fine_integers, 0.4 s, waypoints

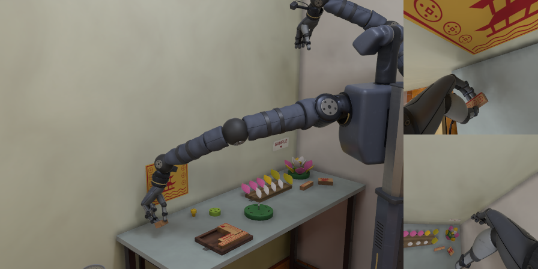R 450 142 1380, 0 0 -100, 100 0 0, 96, tips 15 -12 123, 21 106 124, 4 106 125, -13 107 122, -28 104 102. L 189 816 762, -38 -25 -89, -43 -81 41, 18, tips 15 -27 124, 23 -60 125, 6 -60 126, -10 -40 58, -21 -40 53. Base. Camera -1357 952 1509, 95 -19 -26, -20 -98 -2
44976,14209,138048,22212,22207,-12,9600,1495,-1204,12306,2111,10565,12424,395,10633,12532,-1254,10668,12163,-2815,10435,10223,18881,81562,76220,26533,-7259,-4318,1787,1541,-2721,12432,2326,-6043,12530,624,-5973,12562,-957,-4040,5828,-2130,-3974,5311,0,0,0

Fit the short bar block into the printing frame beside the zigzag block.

45068,14120,138029,22223,22209,3,9600,1492,-1200,12307,2113,10562,12425,393,10631,12533,-1256,10666,12164,-2816,10434,10224,19093,81901,76411,25646,-7582,-5088,329,1626,-4557,11868,2228,-5190,12243,556,-5050,12149,-1012,-4130,5660,-2134,-4097,5084,-8,2,0
